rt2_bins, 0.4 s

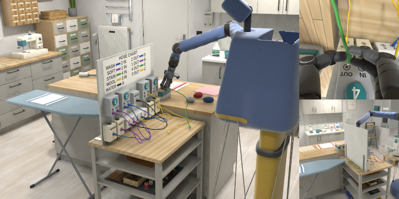R 852 -547 252, 32 1 -95, -2 100 0, 3, tips 0 -15 159, 15 6 162, -15 14 162. Base. Camera -515 1993 1134, 49 -81 -32, -86 -51 -2

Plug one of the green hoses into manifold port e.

0 144 127 115 127 129 125 255 128 128 128 128 128 128 128 128 128 128 128 128
